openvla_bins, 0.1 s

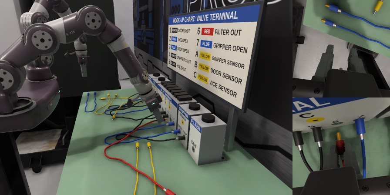R 61 97 868, 41 82 41, 22 35 -91, 14. L -404 -152 1229, 1 93 36, 41 33 -85, 30. Base. Camera 448, -1 -94 -35

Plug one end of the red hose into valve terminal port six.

128 128 128 128 128 128 0 128 128 128 128 128 128 81 128 128 128
